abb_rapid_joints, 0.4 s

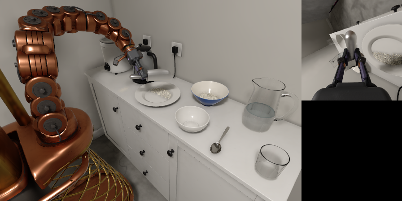R joints 12 5 -35 22 22 26 20, 481 -69 183, -7 -72 -69, 29 64 -71, 17. Torso joints 533. Camera 12 -690 570, 52 64 -57, 74 -66 -7
MoveAbsJ [11.6,4.8,-34.9,22.3,21.8,25.6,20.3], vmax, fine, tool0;
g_MoveTo 16.7;
Set_torso [532.9];

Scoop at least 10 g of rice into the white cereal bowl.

MoveAbsJ [11.7,4.7,-34.9,22.2,21.6,25.7,20.1], vmax, fine, tool0;
g_MoveTo 0.0;
Set_torso [488.2];
